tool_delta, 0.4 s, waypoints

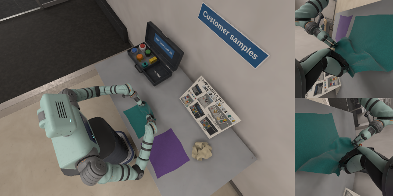R 23 1100 349, 42 87 25, -51 0 86, 0, tips 14 37 103, 18 47 105, 3 44 104. L -56 1099 485, 42 87 25, -51 0 86, 0, tips 13 -35 102, 17 -46 104, 4 -45 104. Base. Camera 1207, -1 90 44, 100 2 0

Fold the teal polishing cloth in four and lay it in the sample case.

R498500501500501500500t500510496i499490496m500498499 L499500501500501500500t501491497i500507497m500502499 B500500500
